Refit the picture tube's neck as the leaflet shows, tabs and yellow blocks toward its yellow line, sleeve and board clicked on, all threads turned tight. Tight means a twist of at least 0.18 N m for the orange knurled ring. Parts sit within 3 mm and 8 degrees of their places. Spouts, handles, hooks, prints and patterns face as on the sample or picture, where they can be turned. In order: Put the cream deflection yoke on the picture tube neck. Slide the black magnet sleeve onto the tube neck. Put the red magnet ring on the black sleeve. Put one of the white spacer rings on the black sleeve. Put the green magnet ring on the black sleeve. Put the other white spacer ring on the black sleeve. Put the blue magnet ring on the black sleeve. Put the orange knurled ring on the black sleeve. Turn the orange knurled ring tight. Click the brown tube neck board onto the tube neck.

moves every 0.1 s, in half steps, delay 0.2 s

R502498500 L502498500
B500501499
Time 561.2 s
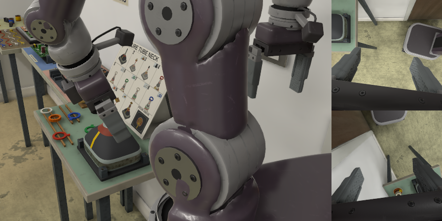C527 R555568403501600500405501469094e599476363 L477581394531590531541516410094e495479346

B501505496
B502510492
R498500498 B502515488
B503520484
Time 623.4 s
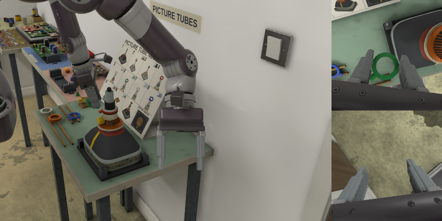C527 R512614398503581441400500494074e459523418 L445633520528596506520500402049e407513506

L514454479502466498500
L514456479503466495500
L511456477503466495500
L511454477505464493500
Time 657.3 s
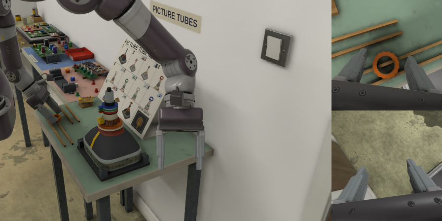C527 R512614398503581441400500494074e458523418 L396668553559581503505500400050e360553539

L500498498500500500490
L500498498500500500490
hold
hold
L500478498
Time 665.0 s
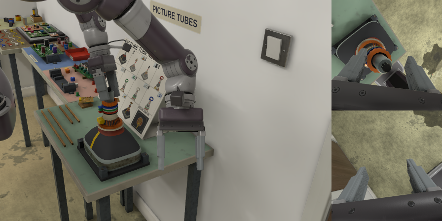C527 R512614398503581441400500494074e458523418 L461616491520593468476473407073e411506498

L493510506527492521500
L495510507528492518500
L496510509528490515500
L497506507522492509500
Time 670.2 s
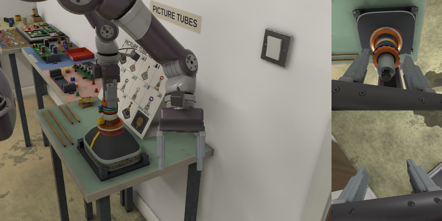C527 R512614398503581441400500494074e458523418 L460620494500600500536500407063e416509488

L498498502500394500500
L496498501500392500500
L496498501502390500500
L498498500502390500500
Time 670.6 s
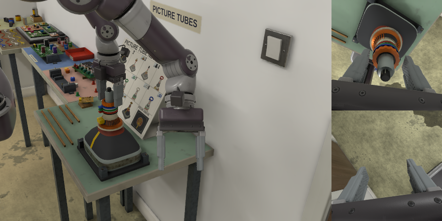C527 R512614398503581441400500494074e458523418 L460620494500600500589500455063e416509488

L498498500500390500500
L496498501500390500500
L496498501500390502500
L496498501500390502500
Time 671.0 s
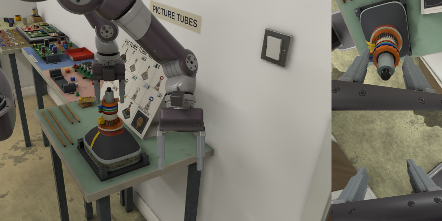C527 R512614398503581441400500494074e458523418 L460620494500600500593500536063e416509488

L498500500502390500500
L498500500502390500500
L496498499500390500500
L496498501500392500500
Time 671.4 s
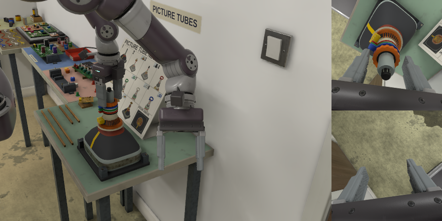C527 R512614398503581441400500494074e458523418 L460620494500600500535500594063e416509488

L498498500500392500500
L498498500500392500500
L498498500502390500500
L496498501502390500500
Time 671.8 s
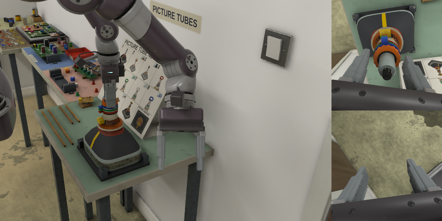C527 R512614398503581441400500494074e458523418 L460620494500600500456500590063e416509488

L496498499500390500500
L498498500500390500500
L498498500500390500500
L498500500500392500500
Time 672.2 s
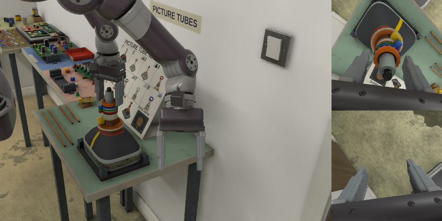C527 R512614398503581441400500494074e458523418 L460620494500600500404500527063e416509488

L496500501502390500500
L496498501502390500500
L498498498500390500500
L498498500500392500500
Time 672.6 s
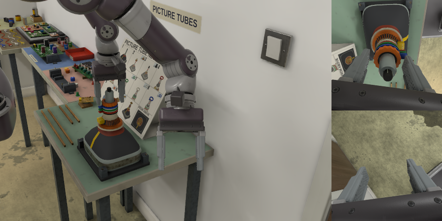C527 R512614398503581441400500494074e458523418 L460620494500600500416500446063e416509488

L496498501502390500500
L496498501502398500500
L498498500500436500500
L498498500500478500500
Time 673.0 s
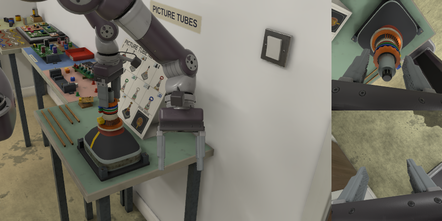C527 R512614398503581441400500494074e458523418 L460620494500600500480500402063e416509488

hold
hold
L498498500500500500481
hold
hold
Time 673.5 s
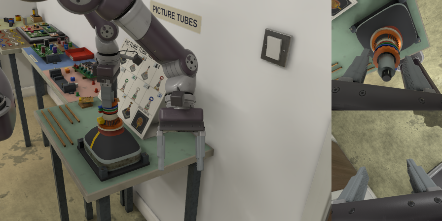C527 R512614398503581441400500494074e458523418 L460620494500600500490500401063e416509488

hold
L496498501500508500500
L496498501500546500500
L496498501500588498500
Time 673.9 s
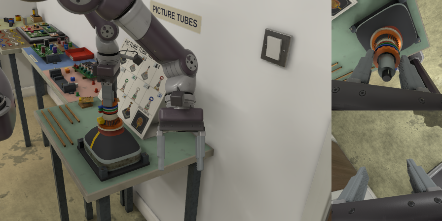C527 R512614398503581441400500494074e458523418 L460620494500600500489500401049e416509488

L496498501500606498500
L496498501498610500500
L496500501498610500500
L496500501498608500500
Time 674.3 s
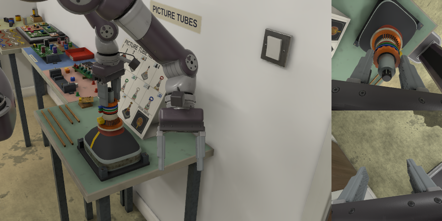C527 R512614398503581441400500494074e458523418 L460620494500600500431500427049e416509488

L498500502498610500500
L498500502498612500500
L498500502498610500500
L498500502498608500500
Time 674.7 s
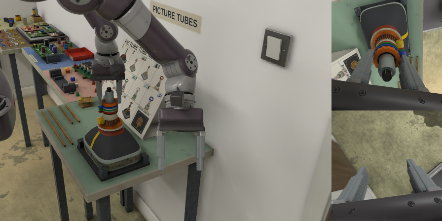C527 R512614398503581441400500494074e458523418 L460620494500600500400500502049e416509488

L498500502498608500500
L500500502500610500500
L500498502500608498500
L500498502498608498500
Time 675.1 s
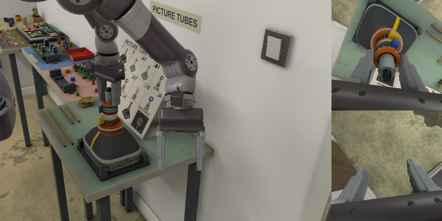C527 R512614398503581441400500494074e458523418 L459620494500600500434500575049e416509488

L500498502498610498500
L500498502498610498500
L502498500498610498500
L502498500498610498500
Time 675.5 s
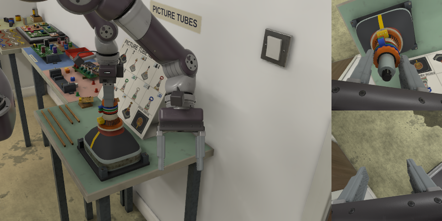C527 R512614398503581441400500494074e458523418 L459620494500600501511499599049e416509488

L502498500496610501500
L502498500496610501500
L500498498496610501500
L500498498496610501500
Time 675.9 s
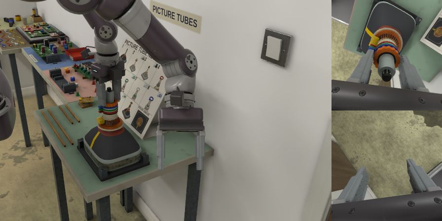C527 R512614398503581441400500494074e458523418 L460620494500600501581499559049e415509488

L500498498497610503500
L500498498498610502500
L500498498500608502500
L498498498500608502500
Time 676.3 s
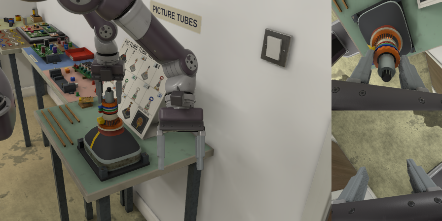C527 R512614398503581441400500494074e458523418 L460620494501600500598499479049e415509488

L498498498500610502500
L498498498500602502500
L498498498500564502500
hold
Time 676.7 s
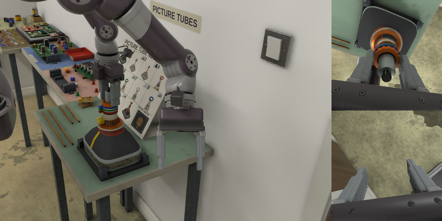C527 R512614398503581441400500494074e458523418 L460620494501600500551500414049e415509488

L498498498500504500500
hold
hold
L498498498500498500514
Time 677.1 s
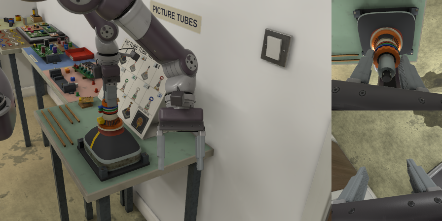C527 R512614398503581441400500494074e458523418 L460620494500600500534500406049e415509488

hold
hold
hold
L497500503500492500500
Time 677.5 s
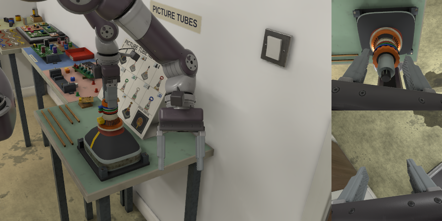C527 R512614398503581441400500494074e458523418 L460620494500600500534500406063e416509488

L497500503500454500500
L496498501500414500500
L498498500502394500500
L498498500502390502500
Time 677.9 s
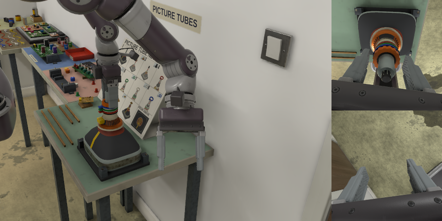C527 R512614398503581441400500494074e458523418 L460620494500600500556500417063e415509488

L498498500500390502500
L498498500500392500500
L496498501502390500500
L496498501502390500500
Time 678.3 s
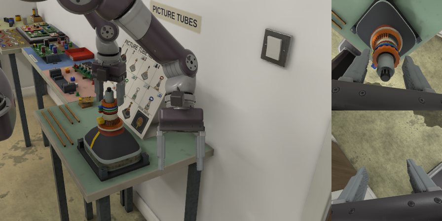C527 R512614398503581441400500494074e458523418 L460620494500600500599500485063e416510488

L496498501500390500500
L498498500500390500500
L498498500502390500500
L498500498502390500500
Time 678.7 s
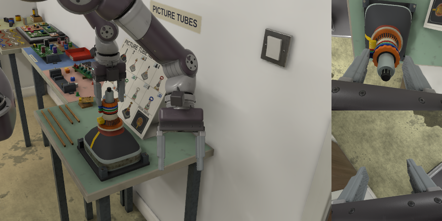C527 R512614398503581441400500494074e458523418 L460620494500600500578500563063e415510488

L496498499500390500500
L496498501500390500500
L498498502500390500500
L498498500500390500500
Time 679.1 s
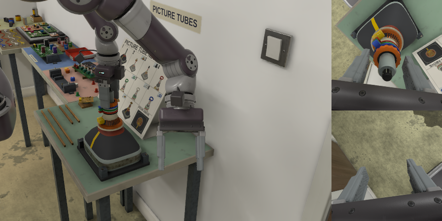C527 R512614398503581441400500494074e458523418 L460620494500600500506500600063e415510488

L498498500500392500500
L498498500500392500500
L496498501502390500500
L496498499502390500500
